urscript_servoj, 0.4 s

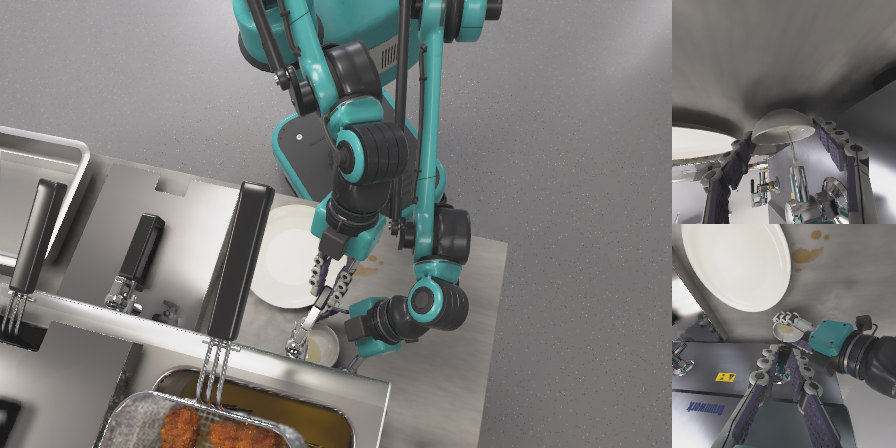R joints 9 16 129 -25 73 57, 538 -361 176, 23 -44 -87, 88 47 -1, 16. L joints -34 77 115 47 78 -79, 585 -423 35, -23 -71 -67, 95 -31 0, 83. Torso joints 221. Camera 703 -396 911, -31 12 -94, 51 86 -6
servoj([0.1558, 0.2811, 2.2576, -0.4282, 1.2687, 0.9868]) # right
rq_move(219) # right
servoj([-0.6014, 1.3476, 2.0040, 0.8202, 1.3588, -1.3754]) # left
rq_move(72) # left
set_torso([0.221])

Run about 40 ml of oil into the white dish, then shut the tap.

servoj([0.1549, 0.2760, 2.2548, -0.4360, 1.2580, 0.9922]) # right
rq_move(231) # right
rq_move(94) # left
